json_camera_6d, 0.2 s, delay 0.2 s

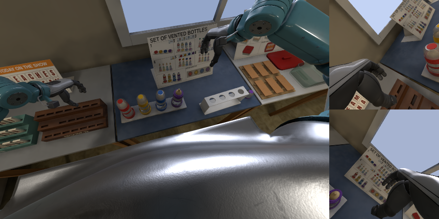R 177 -216 458, -1 42 91, -26 -88 40, 62, tips 15 8 124, 22 85 126, 3 85 126. L -392 -56 515, 0 42 91, -10 90 -41, 58, tips 15 -10 124, 22 -83 125, 4 -83 125. Base. Camera 647, 0 -42 -91
{"right": {"position": [0.177, -0.216, 0.458], "rotation": [-0.965, 0.236, -0.118, -0.263, -0.877, 0.402], "gripper": 0.062, "thumb": [0.015, 0.008, 0.124], "index": [0.022, 0.085, 0.126], "middle": [0.003, 0.085, 0.126]}, "left": {"position": [-0.392, -0.056, 0.515], "rotation": [0.995, 0.092, -0.042, -0.102, 0.905, -0.414], "gripper": 0.058, "thumb": [0.015, -0.010, 0.124], "index": [0.022, -0.083, 0.125], "middle": [0.004, -0.083, 0.125]}, "base": [0.000, 0.000, 0.000]}

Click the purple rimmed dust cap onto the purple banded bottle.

{"right": {"position": [0.280, -0.209, 0.500], "rotation": [-0.993, 0.103, -0.049, -0.114, -0.902, 0.417], "gripper": 0.062, "thumb": [0.015, 0.008, 0.124], "index": [0.022, 0.085, 0.126], "middle": [0.004, 0.085, 0.126]}, "left": {"position": [-0.392, -0.056, 0.515], "rotation": [0.995, 0.093, -0.041, -0.101, 0.904, -0.415], "gripper": 0.058, "thumb": [0.015, -0.010, 0.124], "index": [0.022, -0.084, 0.125], "middle": [0.004, -0.083, 0.125]}, "base": [0.000, 0.000, 0.000]}
